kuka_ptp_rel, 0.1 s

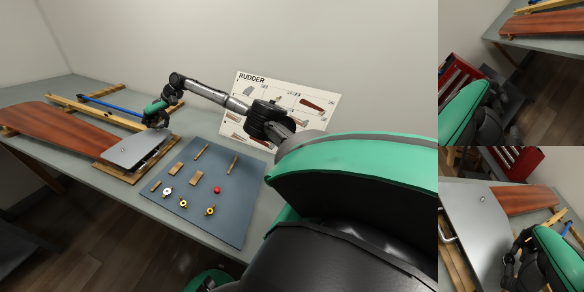R joints 79 46 -65 63 99 -65 -44, 643 -271 61, 2 2 -100, 61 79 3, 9, tips 17 30 107, 18 62 108, 6 44 66, -10 42 59, -22 40 54. L joints 94 74 -77 120 67 -72 48, 505 266 151, 0 -1 -100, -100 1 0, 28, tips 16 -17 107, 16 -76 108, 6 -43 74, -10 -40 66, -22 -39 60. Torso joints 239. Base. Head -46 36. Camera 118 -63 439, 48 -58 -66, -71 -70 9

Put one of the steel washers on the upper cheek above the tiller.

R: PTP_REL {A1 -0.13, A2 0.10, A3 0.01, A4 0.17, A5 -0.01, A6 0.10, A7 0.03}
R: GRIP(0.0)
L: GRIP(27.9)
